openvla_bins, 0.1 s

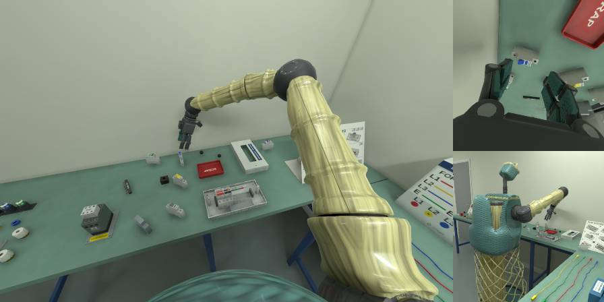R -251 -49 879, -37 78 51, 32 62 -71, 68. Base. Camera 674, 0 -78 -62

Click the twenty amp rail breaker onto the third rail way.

121 133 135 124 126 130 154 128 128 128
